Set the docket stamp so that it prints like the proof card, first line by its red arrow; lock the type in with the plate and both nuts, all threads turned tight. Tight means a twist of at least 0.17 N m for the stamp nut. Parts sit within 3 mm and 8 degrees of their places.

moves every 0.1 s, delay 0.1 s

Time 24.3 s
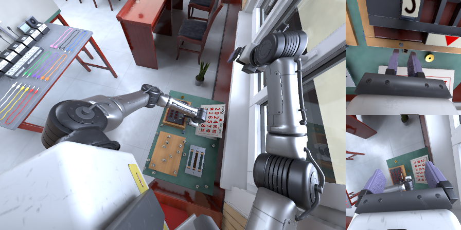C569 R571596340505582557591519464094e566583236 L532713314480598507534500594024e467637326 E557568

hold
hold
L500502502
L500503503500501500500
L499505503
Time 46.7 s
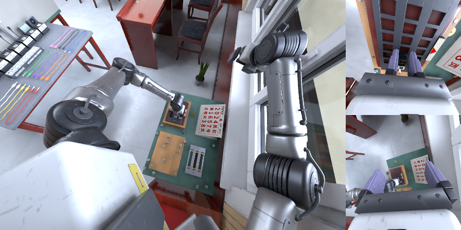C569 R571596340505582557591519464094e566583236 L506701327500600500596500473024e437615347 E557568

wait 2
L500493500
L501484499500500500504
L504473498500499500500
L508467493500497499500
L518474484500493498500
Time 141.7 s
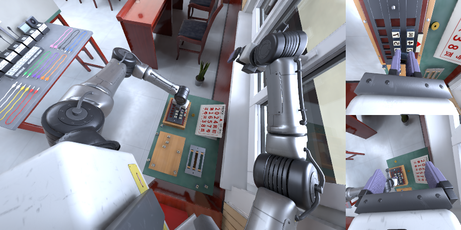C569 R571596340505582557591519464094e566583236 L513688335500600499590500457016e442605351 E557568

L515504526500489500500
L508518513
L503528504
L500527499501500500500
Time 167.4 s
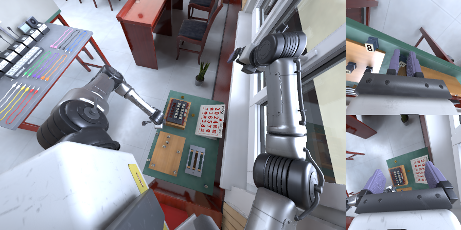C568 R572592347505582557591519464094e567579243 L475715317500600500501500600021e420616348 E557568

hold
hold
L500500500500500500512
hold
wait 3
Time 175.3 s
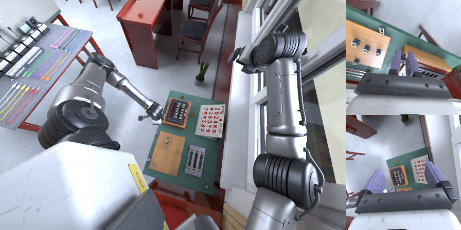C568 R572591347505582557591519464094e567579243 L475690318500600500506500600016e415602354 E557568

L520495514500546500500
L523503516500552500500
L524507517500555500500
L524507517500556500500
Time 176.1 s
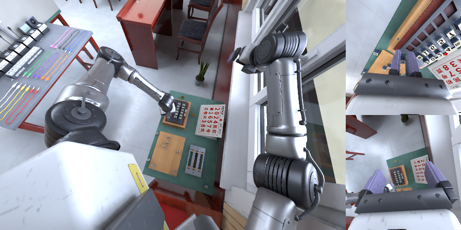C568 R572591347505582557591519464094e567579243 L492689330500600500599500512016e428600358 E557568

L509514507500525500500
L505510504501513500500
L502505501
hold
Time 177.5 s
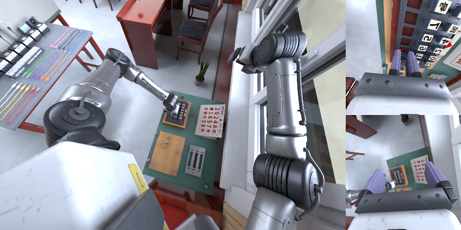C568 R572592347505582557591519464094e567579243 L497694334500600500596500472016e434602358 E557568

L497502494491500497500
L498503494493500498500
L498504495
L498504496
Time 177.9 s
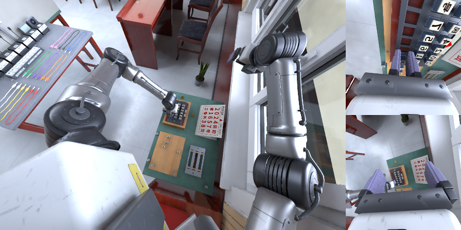C568 R572591347505582557591519464094e567579243 L497695333504600492596494473016e432601358 E557568

L497503498
L496503499501500501500
L497503498504501502500
L497503497506501504500
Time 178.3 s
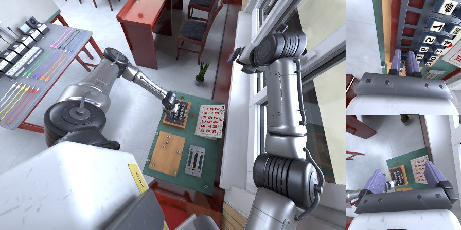C568 R572591346505582557591519464094e567579243 L497695333504600492596494473016e432601358 E557568

L498504496506500504500
L498505496
L498507496
L498508496
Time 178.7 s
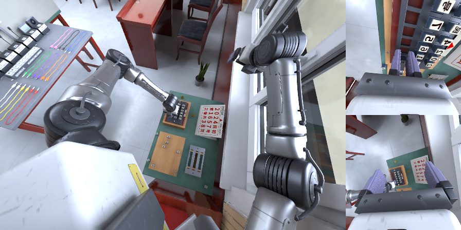C568 R572591347505582557591519464094e567579243 L497695333501600500596499473016e434603357 E557568

hold
hold
hold
L497506495
hold
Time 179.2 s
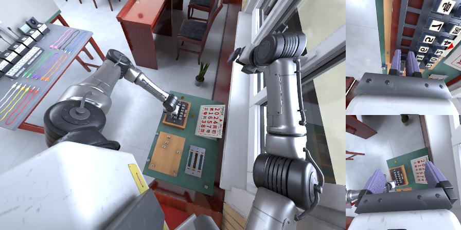C568 R572592347505582557591519464094e567579242 L497695333501600499596499473016e434603357 E557568

L498504496
L498504496500501501500
hold
hold
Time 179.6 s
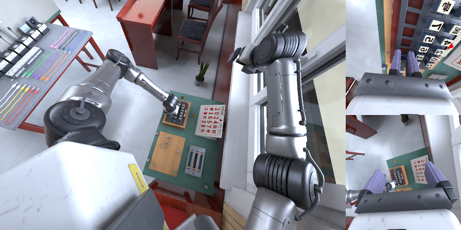C568 R572591347505582557591519464094e567579242 L497695333501600500596499473016e434603357 E557568

hold
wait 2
L497503494498500503500
L496502491495500507500
L495502490494501509500
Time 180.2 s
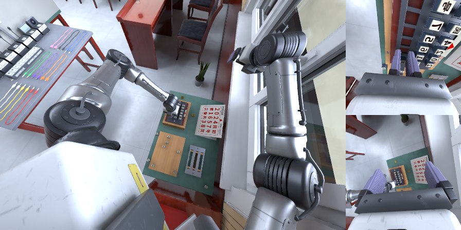C568 R572591347505582557591519464094e567579243 L497695333499600499596501473016e434603357 E557568

L495503490495501506500
L496505492
L498505494
L500506495
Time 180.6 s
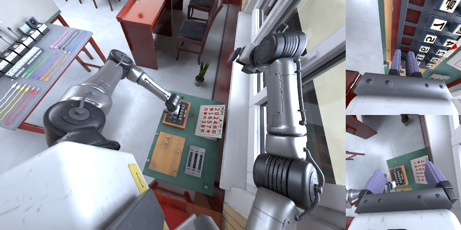C568 R572591347505582557591519464094e566579242 L497695332493600495596506473016e436603357 E557568

L500506495500501499500
L499506494503500496500
L498507494504500494500
L497509493503500495500
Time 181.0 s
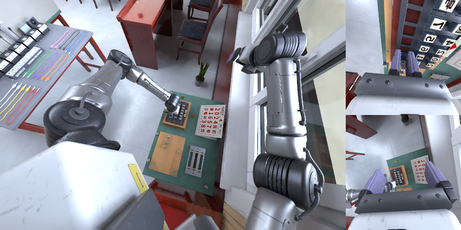C568 R572591347505582557591519464094e567579242 L497695332496600498596503473016e436603357 E557568

L497510492
L497512492
L497512492500501499500
L499501496500500500500
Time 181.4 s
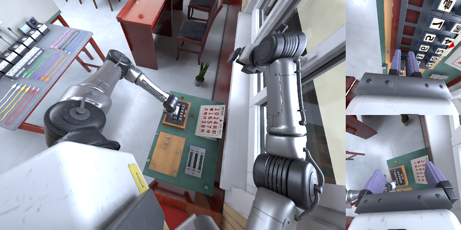C568 R572591347505582557591519464094e567579242 L497695332499600500596501473016e434603357 E557568

L499501496
hold
hold
hold
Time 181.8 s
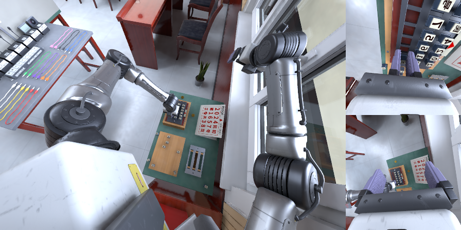C568 R572591347505582557591519464094e567579243 L497695333499600501596501473016e434603357 E557568

hold
L499500496
hold
L499498496
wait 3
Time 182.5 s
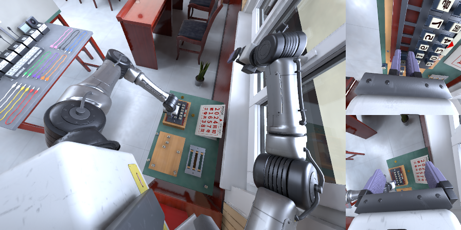C568 R572591347505582557591519464094e567579243 L497694333500600501596501473016e434603357 E557568

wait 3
L500500495496500499500
L500501492490501497500
L499502491489501496500
L499503491
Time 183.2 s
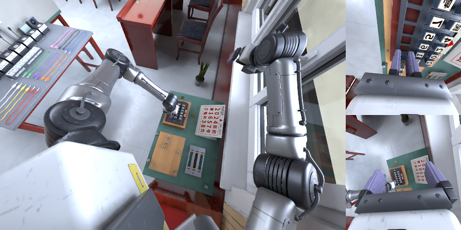C568 R572591347505582557591519464094e567579242 L497694332502600494596496473016e433602358 E557568

L499504493496500499500
L499504496
L498505499
L497505499502500501500
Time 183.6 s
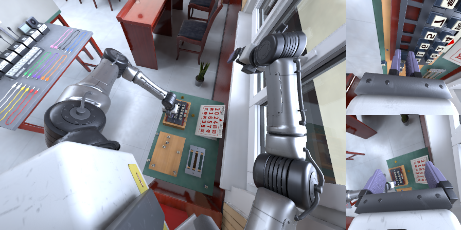C568 R572591347505582557591519464094e567579242 L496695332504599490596494473016e432601358 E557568

L498505498505500503500
L498505497506500503500
L499507495506500503500
L499508494
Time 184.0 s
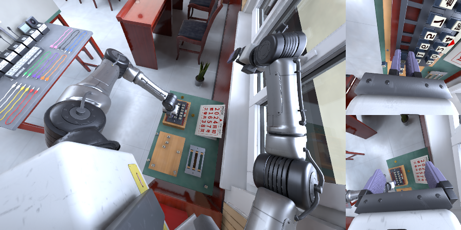C568 R572592347505582557591519464094e567579243 L496695332501600496596497473016e432602358 E557568

L499509494502501501500
L500501498499500500500
hold
hold
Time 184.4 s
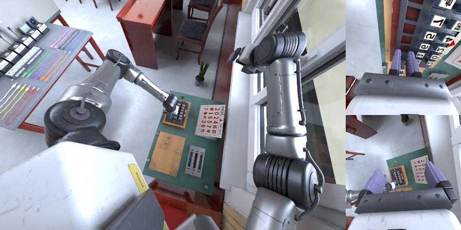C568 R572592346505582557591519464094e567579243 L496695332500600498596500473016e434603357 E557568

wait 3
L500499498
L500498498
L500497498
L500496498
hold
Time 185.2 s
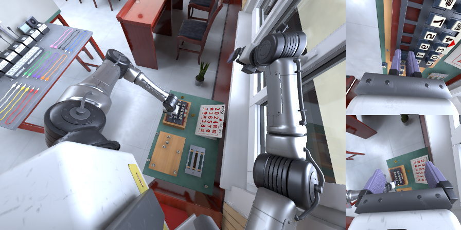C568 R572591347505582557591519464094e567579243 L496695332500600498596499473016e433603358 E557568

hold
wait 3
L501498502500500500500
L501498504501501500500
L502499505502501500500
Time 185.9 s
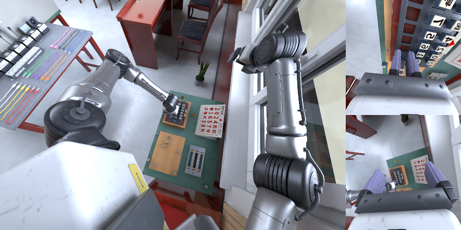C568 R572591346505582557591519464094e567579243 L497694332500600498596499473016e433602358 E557568

L501499504
hold
hold
hold
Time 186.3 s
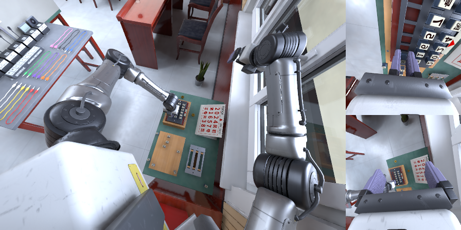C568 R572592346505582557591519464094e567579243 L497694333500600499596500472016e434602358 E557568

L501500503
L501502503
L501504502
L501505502
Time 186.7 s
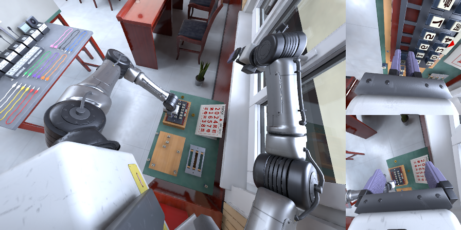C568 R572592347505582557591519464094e567579243 L497695333500600499596500472016e434602358 E557568

L500504501
hold
L500502500
L500502499
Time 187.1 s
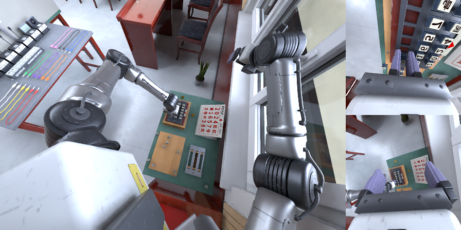C568 R572592347505582557591519464094e567579243 L497695333500600499596500472016e434603358 E557568

L499503499
L499503500
L500503501
L500503500
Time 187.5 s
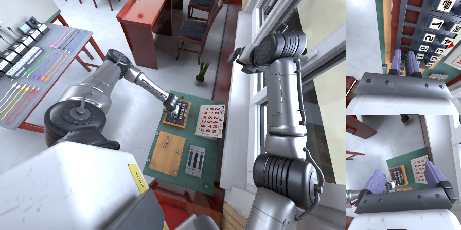C568 R572592346505582557591519464094e567579243 L497695333500600499596500472016e434603357 E557568

L501503499
hold
hold
L500503497
hold
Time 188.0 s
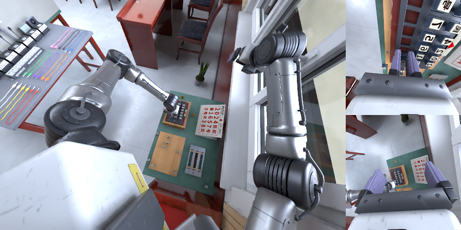C568 R572592347505582557591519464094e567579243 L497695333500600499596500472016e434603357 E557568

L500503496
hold
L498504496
hold
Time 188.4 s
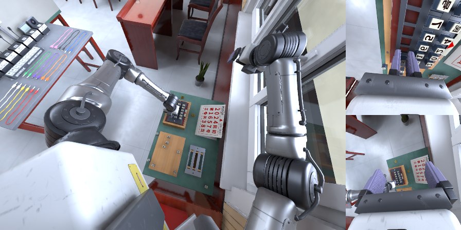C568 R572591347505582557591519464094e567579243 L497695333500600500596500472016e434603357 E557568

hold
L497503496
L496504497
L497504498
hold
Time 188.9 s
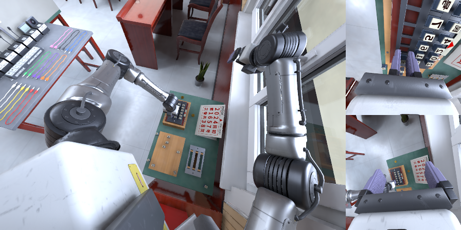C568 R572591347505582557591519464094e567579243 L497695333501600500596499472016e433603357 E557568

L497504499
hold
L498504500
L499504500
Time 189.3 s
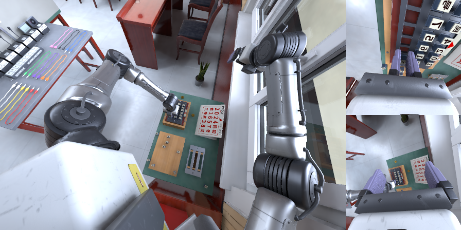C568 R572591347505582557591519464094e567579243 L497695333501600499596499472016e433603357 E557568

hold
L500504500
L501503499
hold
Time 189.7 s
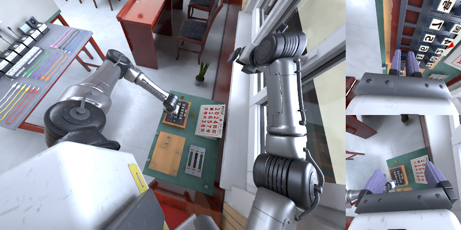C568 R572592347505582557591519464094e567579243 L497695333500600499596500472016e434603357 E557568

L500503499
hold
L500503499500501499500
hold
L500503499501502500500
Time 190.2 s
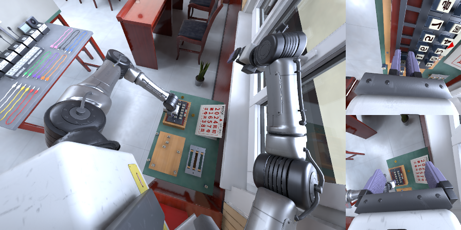C568 R572592347505582557591519464094e567579243 L497695333500600499596499472016e434603357 E557568

L500504498
L501503497
L501503496
L501503495
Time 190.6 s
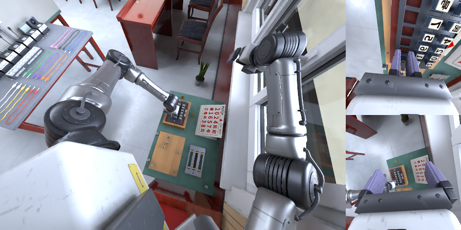C568 R572591347505582557591519464094e567579243 L497695333500600500596500471016e434603357 E557568

L501504494
L500504493
hold
L500504492
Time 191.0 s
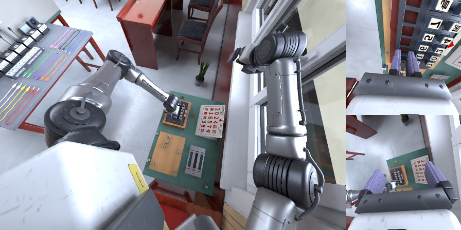C568 R572591347505582557591519464094e567579242 L497695333500600501596500471016e434603357 E557568

L498504492
L497504493
hold
L496504494
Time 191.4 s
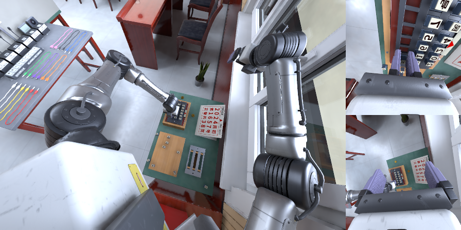C568 R572591347505582557591519464094e567579242 L497695332501600501596500471016e434603357 E557568

L495504494
L494505494
L493505495498501501500
L492505496
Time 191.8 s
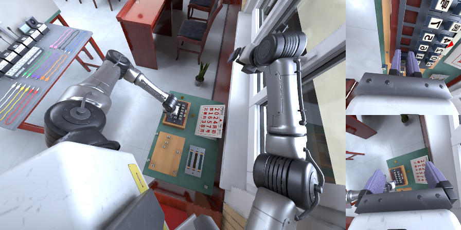C568 R572591347505582557591519464094e566579242 L497695333502600501596499471016e433603357 E557568

hold
L493505497499500502500
L494505498499499502500
L496505499500498502500
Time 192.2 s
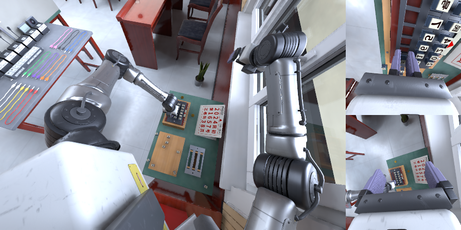C568 R572591347505582557591519464094e566579243 L497695333502600499596498472016e433603357 E557568

L497505499500498502500
L498505499
L499504499
L498504499
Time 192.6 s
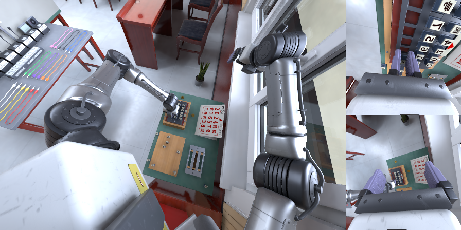C568 R572591347505582557591519464094e567579243 L497695333500600499596499474016e433603357 E557568

L497504499501501500500
hold
L498503499501502500500
hold
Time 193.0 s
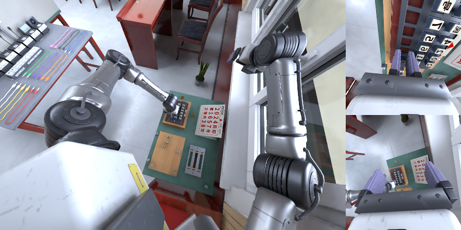C568 R572591347505582557591519464094e567579243 L497695333501600499596499473016e433603357 E557568

L498504499500501501500
hold
L498504500
hold
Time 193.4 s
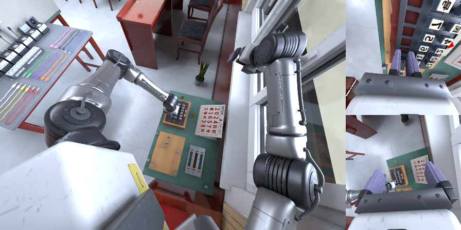C568 R572591347505582557591519464094e567579243 L497695333500600499596499472016e434603357 E557568

L499503500
L499504501
L500504501
L500503501
hold
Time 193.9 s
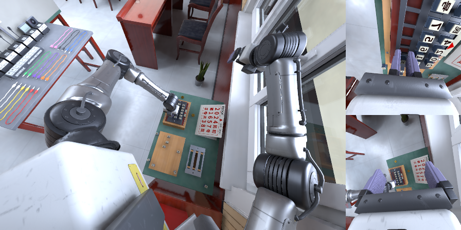C568 R572592347505582557591519464094e567579243 L497695333500600499596500472016e434603357 E557568

L499503499
hold
L499503499501501500500
hold
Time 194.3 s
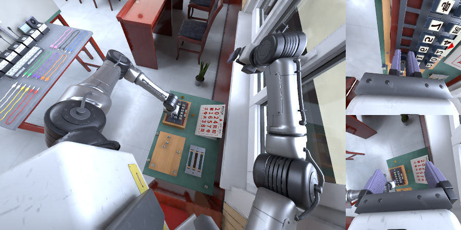C568 R572591347505582557591519464094e567579243 L497695333500600499596500472016e434603357 E557568

hold
L499504499500501500500
hold
L499503499
L500503500501501500500
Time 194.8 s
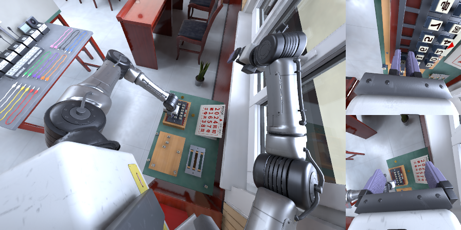C568 R572591347505582557591519464094e567579243 L497695333500600499596499471016e434603357 E557568

L502503500
hold
L503504499
L504503499
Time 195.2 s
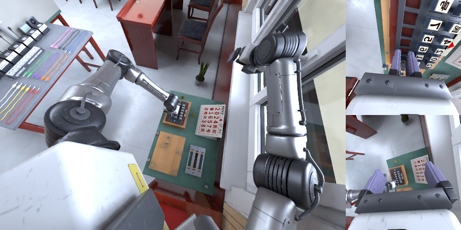C568 R572592347505582557591519464094e567579243 L497695333500600499595500470016e434603357 E557568

L505503499
L506503499
L507503498
L507502497
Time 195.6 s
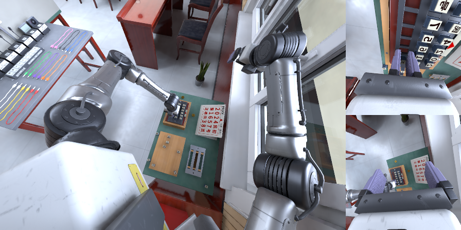C568 R572592347505582557591519464094e567579243 L498695333499600499595501470016e435603357 E557568

L507502496
L507502495
L502500499500500500500
hold
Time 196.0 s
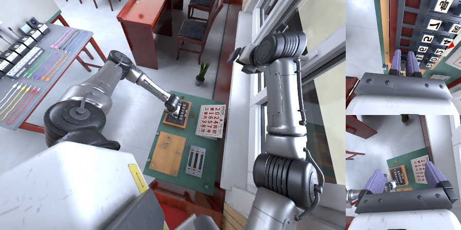C568 R572592347505582557591519464094e567579243 L498695333498600500595502470016e436604357 E557568

hold
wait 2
L503499499
hold
L502497499
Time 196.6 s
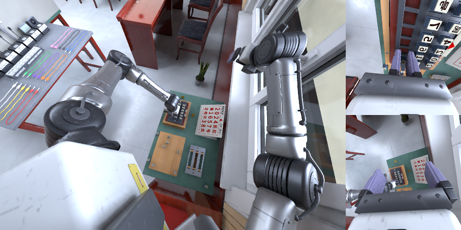C568 R572592347505582557591519464094e567579243 L498695333498600500595502470016e436604357 E557568

hold
L503497499
hold
hold
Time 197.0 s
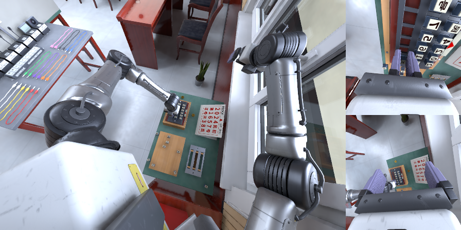C568 R572592347505582557591519464094e567579243 L498695333498600500595502470016e435603357 E557568

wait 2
L502500499
L502501499
L502502499
L502503499
L503503499
hold
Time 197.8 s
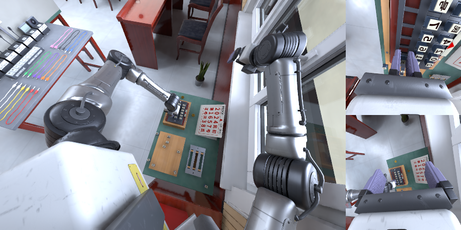C568 R572592347505582557591519464094e567579243 L498695333498600500595502470016e436603357 E557568

hold
hold
L501500500500500500500
hold
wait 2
